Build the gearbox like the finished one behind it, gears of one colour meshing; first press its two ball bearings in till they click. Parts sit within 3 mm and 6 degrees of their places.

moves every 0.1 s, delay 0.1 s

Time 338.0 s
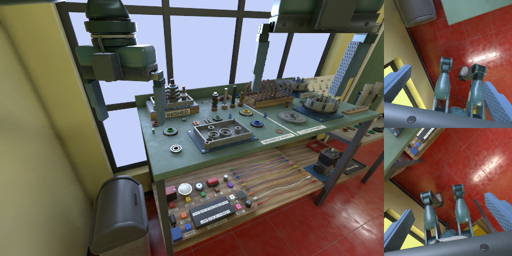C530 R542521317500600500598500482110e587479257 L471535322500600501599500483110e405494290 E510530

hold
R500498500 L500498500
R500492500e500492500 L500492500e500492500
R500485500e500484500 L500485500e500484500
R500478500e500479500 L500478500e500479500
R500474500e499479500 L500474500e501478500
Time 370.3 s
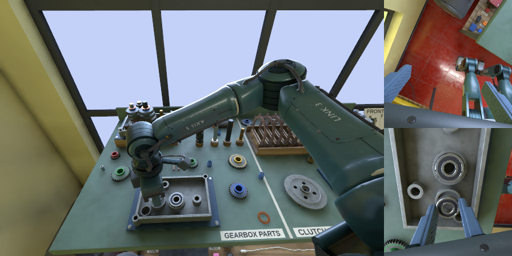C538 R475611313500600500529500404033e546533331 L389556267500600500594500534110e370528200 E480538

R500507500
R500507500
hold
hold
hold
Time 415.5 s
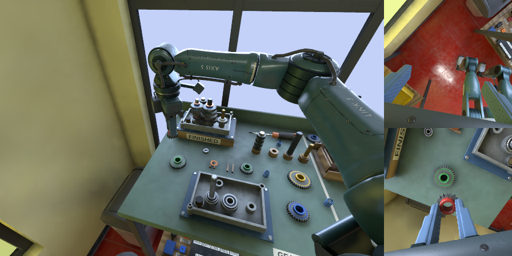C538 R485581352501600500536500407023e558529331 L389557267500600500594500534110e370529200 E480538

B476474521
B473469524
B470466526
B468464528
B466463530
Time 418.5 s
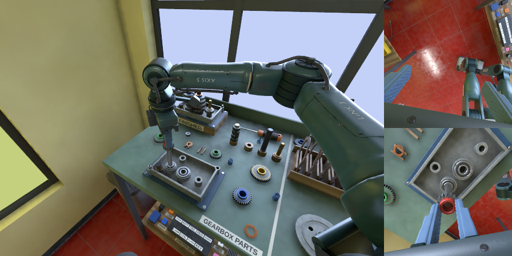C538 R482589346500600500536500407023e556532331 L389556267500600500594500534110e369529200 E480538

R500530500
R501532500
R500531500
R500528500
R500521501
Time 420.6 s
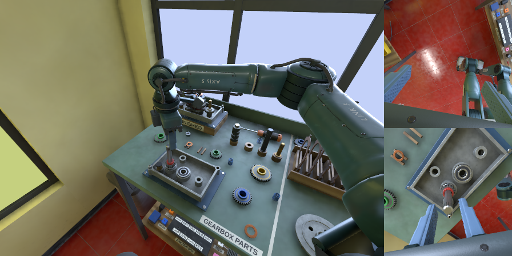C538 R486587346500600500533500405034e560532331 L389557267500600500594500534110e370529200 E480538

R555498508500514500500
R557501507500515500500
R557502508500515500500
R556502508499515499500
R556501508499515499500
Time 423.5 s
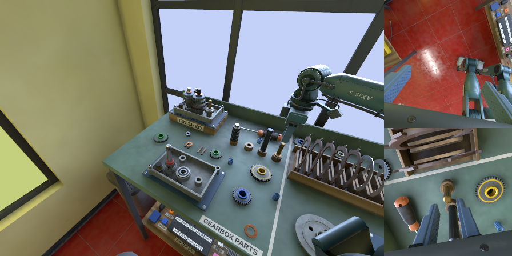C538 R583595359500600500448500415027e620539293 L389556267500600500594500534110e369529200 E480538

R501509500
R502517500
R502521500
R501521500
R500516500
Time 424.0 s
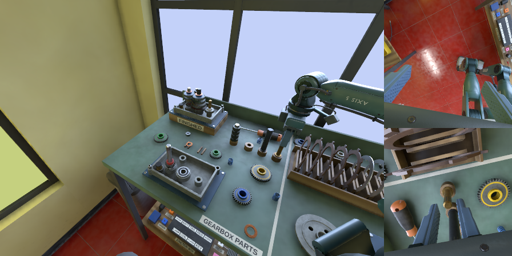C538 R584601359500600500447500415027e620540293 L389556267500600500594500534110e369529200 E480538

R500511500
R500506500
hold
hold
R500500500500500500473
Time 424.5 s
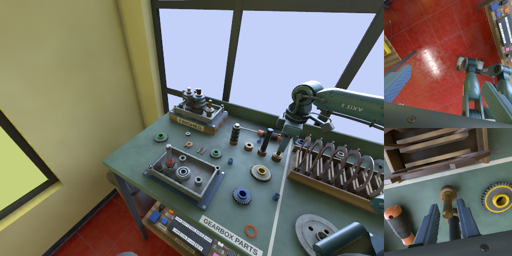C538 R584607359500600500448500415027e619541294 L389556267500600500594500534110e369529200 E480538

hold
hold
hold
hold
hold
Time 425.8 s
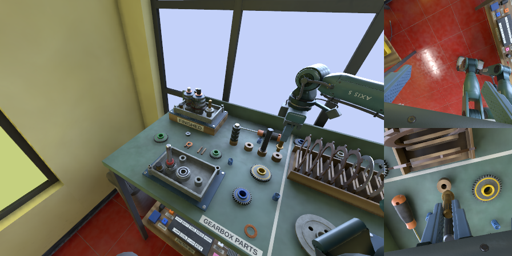C538 R580592358500600500448500415014e619539293 L389556267500600500594500534110e369529200 E480538

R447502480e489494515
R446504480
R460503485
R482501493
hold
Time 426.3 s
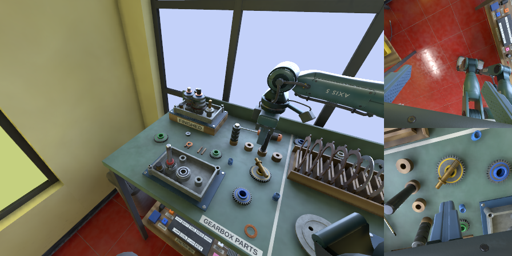C538 R556591349501600500448500415000e614537301 L389556267500600500594500534110e370529200 E480538

hold
R501503498502503501527
R502506496504507503500
R505509493506510505500
R507512491507513506500
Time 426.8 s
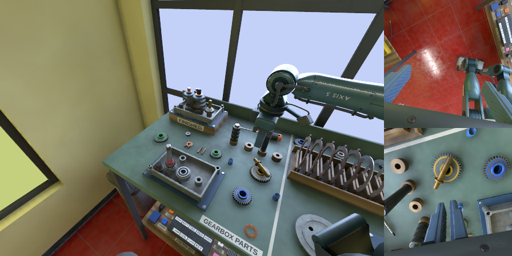C538 R555592347498600504442502419016e617538297 L389556267500600500594500534110e370529200 E480538

R507513490508514506500
R506513491508514506500
R507513491508514506500
R507513491508514506500
R507512491508514506500
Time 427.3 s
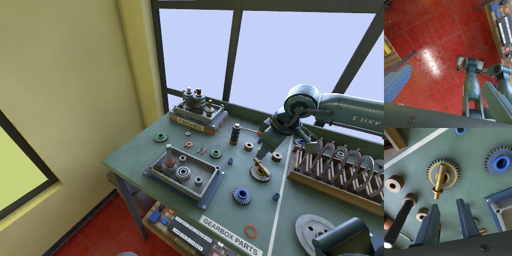C538 R559599343491598519425505435027e623540286 L389556267500600500594500534110e369529200 E480538

R507512491508514507500
R507512491508514507500
R507512491508514506500
R508512491507514506500
R508511491507513506500
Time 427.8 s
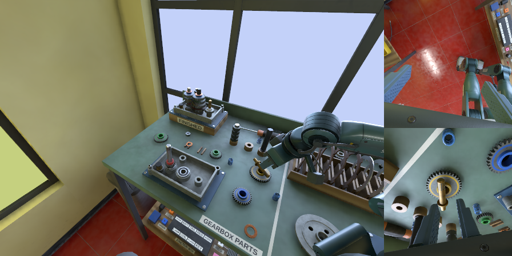C538 R562605338487592536410504457027e628541272 L389556267500600500594500534110e369529200 E480538

R506509493506511505500
R503506495504508504500
R502503498502504502500
R501501499
R500500500
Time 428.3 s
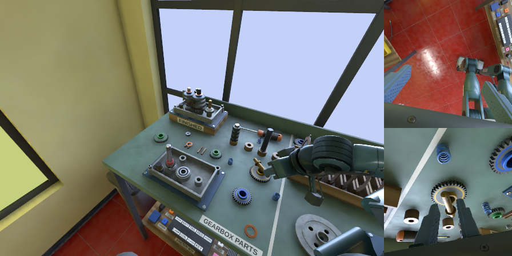C538 R565609335487588546404500473027e629540264 L389556267500600500594500534110e369529200 E480538

hold
R500501501
R500506503
R500512505
R499516505500499500500
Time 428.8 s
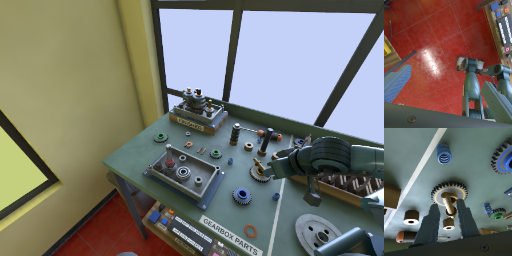C538 R565611335487588547404500473027e629540265 L389556267500600500594500534110e369529200 E480538

R499516505
R500512505
R499508504
hold
hold
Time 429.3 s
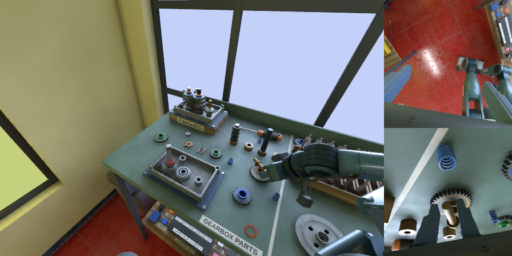C538 R565617338486588546404500472027e628541271 L389556267500600500594500534110e369529200 E480538

R500500500
R500500500500500500473
hold
hold
hold
hold
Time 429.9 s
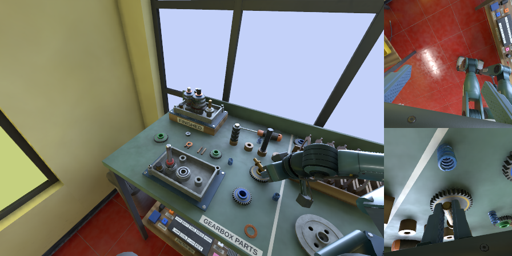C538 R565617338486588546404500472013e628541271 L389556267500600500594500534110e369529200 E480538

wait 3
R500490500
R500480500e501503489
R498474500499501500500
R496476499498502500500
R492481499494506499500
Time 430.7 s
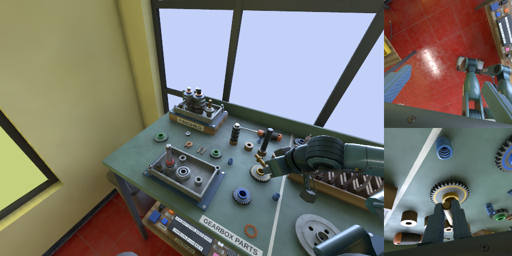C538 R564610338487588546404500473013e629541268 L389556267500600500594500534110e369529200 E480538

R488486499490510499500
R485489498487512499500
R484489498486513499500
R483489497486513498500
R483489497486513498500
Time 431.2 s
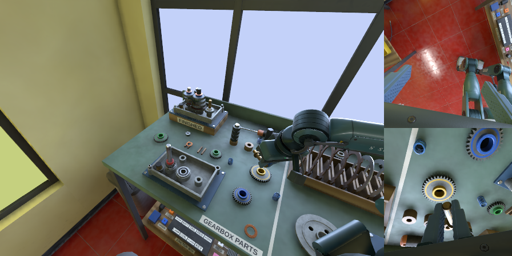C538 R557602337496596528400498493013e623540286 L389556267500600500594500534110e369529200 E480538

R483490498487512499500
R482490498487512500500
R482491497487513501500
R482492497487513503500
R483494497487512504500
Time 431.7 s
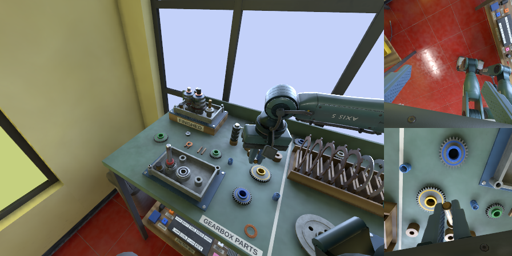C538 R549597335500600506401499514013e616539299 L389556267500600500594500534110e369529200 E480538

R483494497487512504500e487495515
R483494497487513504500e487494514
R482494497487513504500
R482495497487513505500
R482495497488513505500
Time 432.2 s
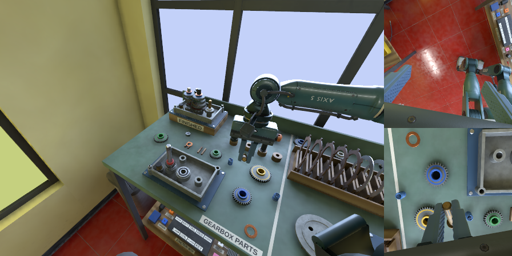C538 R539594334492598483407499537013e610537307 L389556267500600500594500534110e369529200 E480538

R482496498488512507500
R482497498489512508500
R482497497489513508500
R481497497489513508500
R481497498489513509500
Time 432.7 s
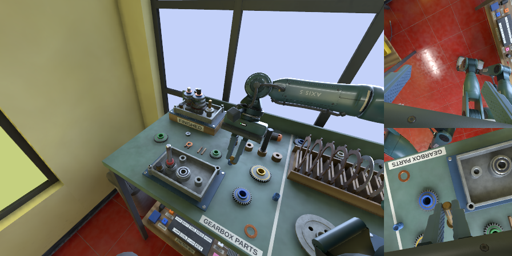C538 R530592333474590466419499558013e607538310 L389556267500600500594500534110e369529200 E480538

R482498498490513509500
R482499498490513509500
R482499497490513510500
R481500497491513511500
R481501498493512512500
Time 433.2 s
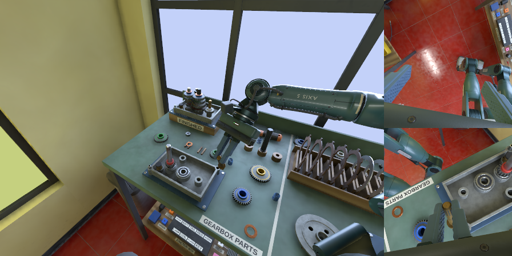C538 R520592331451577459435499576013e607541310 L389556267500600500594500534110e369529200 E480538

R481502498493512512500
R482503498493513512500
R482503498493513512500
R483502498493512511500
R486501499494510509500
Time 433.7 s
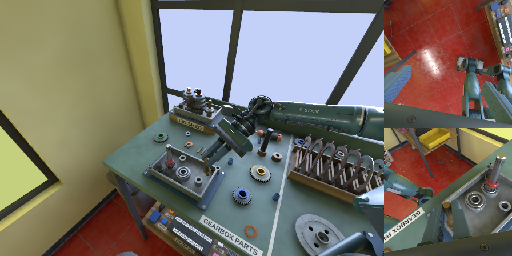C538 R510593330427558465455498589013e610545307 L389556267500600500594500534110e369529200 E480538

R490501499496507507500
hold
R499500500
R500500500500500500500
hold
R500500500
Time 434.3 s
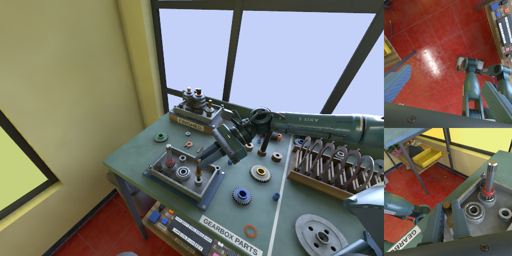C538 R505594330418548470465500594013e610547305 L389556267500600500594500534110e369529200 E480538

R500502501
R500504501499500500500
R501506501
R501506501
R500505500500500499500
R499505500
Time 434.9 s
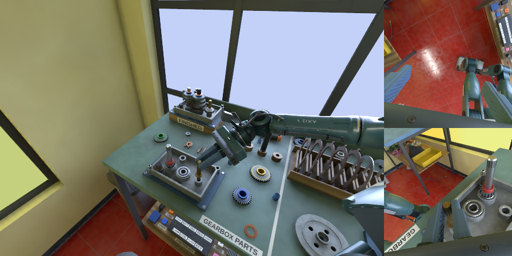C538 R505596330418548469465501594013e610548306 L389556267500600500594500534110e369529200 E480538

R500505500
R500505500
R500506500
R500506500
R500506500
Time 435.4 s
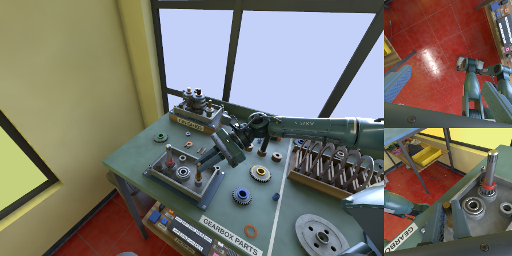C538 R505599330418549469465501594013e609549306 L389556267500600500594500534110e369529200 E480538

R500505500
R500505500
R500505500
R500505500
R500504500
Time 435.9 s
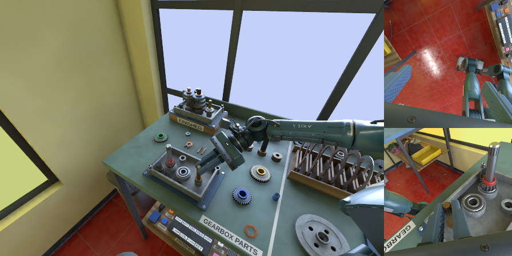C538 R505602330418549469465501594013e609550307 L389556267500600500594500534110e369529200 E480538

hold
R500500500
hold
hold
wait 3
R500500500500500500510
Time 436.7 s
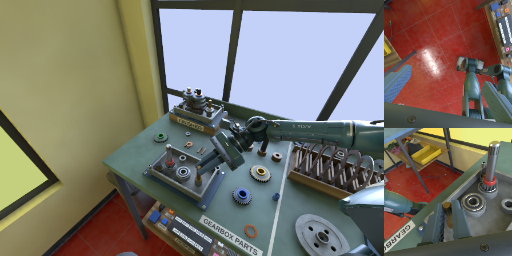C538 R505602330418549469465501594013e609550307 L389556267500600500594500534110e369529200 E480538

hold
hold
hold
R500495500
R500484500
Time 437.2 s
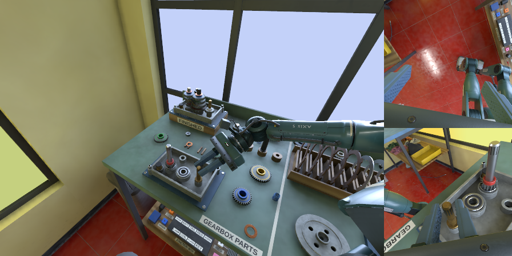C538 R505602330418549469465501594023e609550307 L389556267500600500594500534110e369529200 E480538

R506476501501499499517
R518474504503497496500
R532478506506495493500
R544481509509493490500
R552484510510491488500
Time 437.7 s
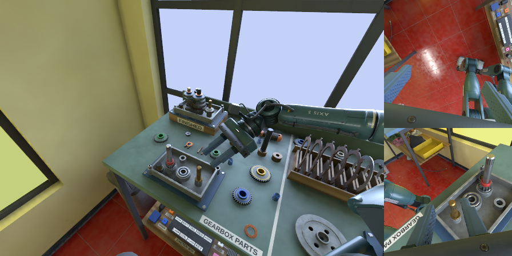C538 R515590332424556468461498592040e613545303 L389556267500600500594500534110e369529200 E480538

R555484512510490487500
R555485512510491487500
R556485512511491487500
R557486512511491488500
R557489513510491489500
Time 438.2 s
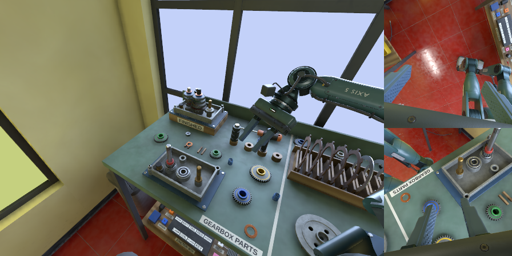C538 R544582338444578471445492583040e619541295 L389556267500600500594500534110e369529200 E480538

R557493514508492489500
R558497514507493490500
R558500514507494491500
R558501514507494492500
R558501513507494492500
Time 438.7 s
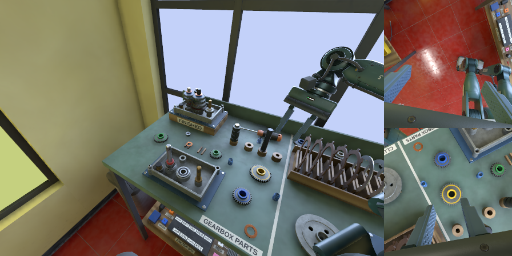C538 R574579345462590477433491574040e622539289 L389556267500600500594500534110e369529200 E480538

R558501513507494492500
R558502514507494491500
R558502515507493491500
R558501515507494491500
R558501514507494491500
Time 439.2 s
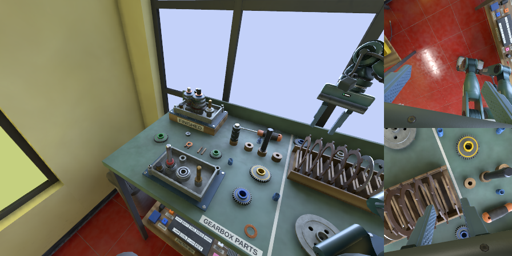C538 R605579352478596485424493565040e623539286 L389556267500600500594500534110e369529200 E480538

R558501514507494492500
R558501515507494492500
R558503516508493491500
R557506516508493490500
R548518513507495492500
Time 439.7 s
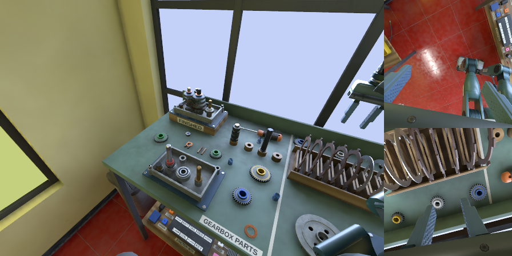C538 R636580359494600496417497556040e622539289 L389556267500600500594500534110e369529200 E480538

R528537509504497495500
R512551505
R504556502e500504501 Le501500500
R501551501
R499539501
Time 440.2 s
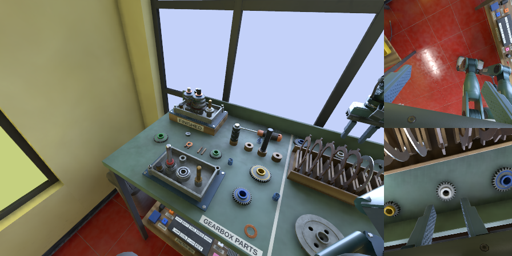C538 R647602361500600500415500553040e621541291 L389557267500600500594500534110e369529200 E480538

R499526500
R500512500
hold
hold
hold
hold
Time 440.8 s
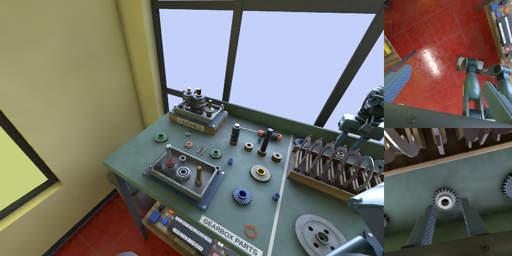C538 R646611362500600500415500553040e620543292 L389557267500600500594500534110e369529200 E480538

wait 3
R504507500
R506515501
R505519501
R502518501
R501514500
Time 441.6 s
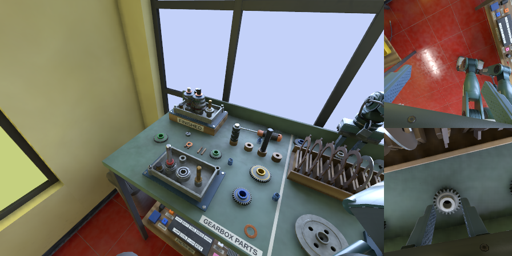C538 R648617362500600500415500553040e619544294 L389557267500600500594500534110e369529200 E480538

R500510500
R500505500
hold
hold
R500502500500500501460
hold
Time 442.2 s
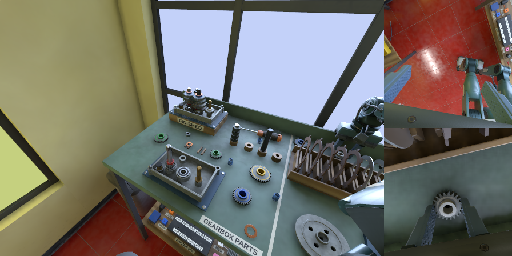C538 R649620362500600500415500553040e618546296 L389557267500600500594500534110e370529200 E480538

hold
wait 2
R500502500500500500500
hold
hold
R500489500
